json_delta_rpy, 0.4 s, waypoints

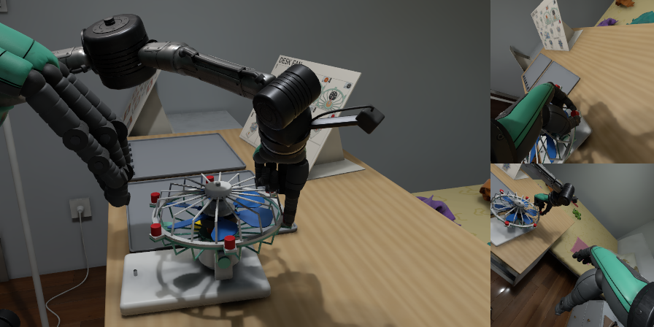R 420 -239 322, 0 0 -100, 91 42 0, 96, tips 15 -12 123, 21 106 124, 4 106 125, -13 107 122, -28 104 102. L 628 104 138, -3 -2 -100, -5 -100 2, 3, tips 16 -34 124, 16 -59 125, 6 -45 63, -10 -43 56, -22 -42 51. Base. Camera 574 -510 442, -2 94 -34, 100 2 -1

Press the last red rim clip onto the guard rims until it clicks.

{"right": {"position": {"x": -0.2, "y": -0.5, "z": -0.4}, "rotation": {"roll": 0.5, "pitch": 0.4, "yaw": 0.4}, "thumb": {"thumb_x": 0.0, "thumb_y": 0.1, "thumb_z": 0.0}, "index": {"index_x": 0.0, "index_y": -0.1, "index_z": 0.0}, "ring": {"ring_x": 0.0, "ring_y": -0.1, "ring_z": 0.0}}, "left": {"position": {"x": -0.7, "y": -0.3, "z": 1.1}, "rotation": {"roll": -0.2, "pitch": -0.4, "yaw": 0.0}, "grip": 0.08, "thumb": {"thumb_x": 0.8, "thumb_y": 4.0, "thumb_z": 0.2}, "index": {"index_x": 0.2, "index_y": -4.3, "index_z": 0.1}, "middle": {"middle_x": 0.0, "middle_y": -0.1, "middle_z": 0.0}, "ring": {"ring_x": -0.1, "ring_y": -0.2, "ring_z": 0.0}, "little": {"little_x": 0.8, "little_y": 0.9, "little_z": -0.2}}, "base": {"forward": 0.1, "left": 0.8, "turn_left": 0.0}}
